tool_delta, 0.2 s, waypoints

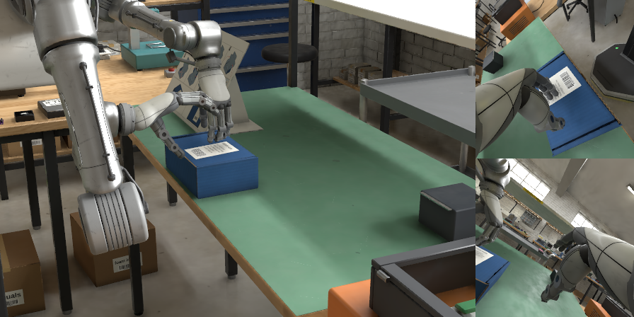R -100 496 1520, 69 67 29, 62 -74 25, 99, tips 9 -7 134, 24 109 136, 7 108 135, -11 109 131. L -83 583 1794, -11 97 23, -41 -26 88, 51, tips 13 -18 134, 25 -85 136, 7 -85 136, -12 -85 132. Base. Camera 1477, -1 35 94, 100 2 0

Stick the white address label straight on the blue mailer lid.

R500499498500500500500t500501500i500500500m500500500r500500500 L545503500500500500499t500500500i500501499m500501500r500500500 B500500500
